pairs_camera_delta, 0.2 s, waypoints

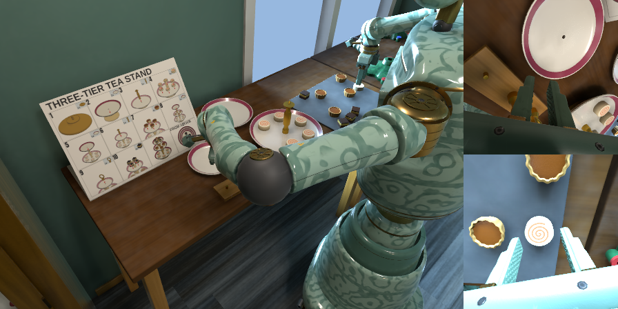R 541 -317 1387, 1 75 67, 52 -57 63, 51. L -21 9 985, 8 40 91, 15 -91 39, 18. Base. Camera 752, 0 -74 -67

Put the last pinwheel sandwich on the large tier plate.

R: position x=+0 y=+1 z=+0 rotation rx=-0.1 ry=-9.6 rz=-8.7 | L: position x=+0 y=+0 z=+0 rotation rx=-0.2 ry=+0.2 rz=-0.2 | base forward=+0 left=+0 turn_left=+0.0
